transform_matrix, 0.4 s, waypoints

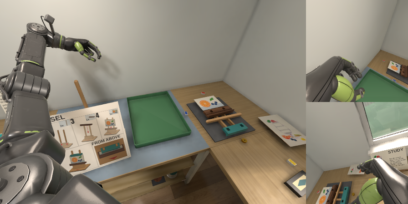R 390 -299 463, 68 50 -54, 57 -82 -5, 96, tips 15 -12 123, 21 106 124, 4 106 125, -13 107 122, -28 104 102. L 486 590 399, 16 -70 -70, -99 -13 -10, 22, tips 14 -28 124, 24 -65 125, 6 -65 125, -10 -40 66, -21 -39 60. Base. Head 29 41. Camera 94 43 627, 66 36 -66, 48 -88 0
right matrix: 0.467 0.571 0.675 0.390 0.272 -0.819 0.505 -0.299 0.842 -0.052 -0.538 0.463; gripper: 0.096; thumb: 0.015 -0.012 0.123; index: 0.021 0.106 0.124; middle: 0.004 0.106 0.125; ring: -0.013 0.107 0.122; little: -0.028 0.104 0.102
left matrix: 0.022 -0.987 0.162 0.486 -0.707 -0.130 -0.695 0.590 0.707 -0.099 -0.700 0.399; gripper: 0.022; thumb: 0.014 -0.028 0.124; index: 0.024 -0.065 0.125; middle: 0.006 -0.065 0.125; ring: -0.010 -0.040 0.066; little: -0.021 -0.039 0.060
base: 0.000 0.000 0.000
head: 0.500 0.719

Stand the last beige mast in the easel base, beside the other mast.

right matrix: 0.466 0.571 0.675 0.392 0.273 -0.819 0.504 -0.299 0.841 -0.051 -0.538 0.463
left matrix: 0.023 -0.987 0.160 0.487 -0.707 -0.129 -0.695 0.589 0.707 -0.098 -0.701 0.398; thumb: 0.015 -0.028 0.124; index: 0.023 -0.065 0.125; little: -0.021 -0.039 0.059
base: 0.033 -0.031 -0.221
